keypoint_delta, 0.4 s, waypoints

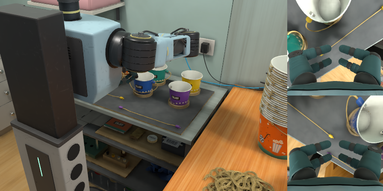R -86 602 1179, 2 99 17, 99 -5 15, 15, tips 19 -16 109, 19 16 109, -19 15 109, -19 -15 109. L -273 601 1291, 15 98 10, 34 4 -94, 14, tips 19 15 109, 19 -15 109, -19 -16 109, -19 16 109. Base. Camera 707, 0 50 87, 100 -1 0

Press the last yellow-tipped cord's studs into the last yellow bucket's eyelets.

R455534518490501454475503501t500500500i500500500m500500500r500500500 L451533521463503470511504479t500501500i500500500m500500500r500500501 B500500500
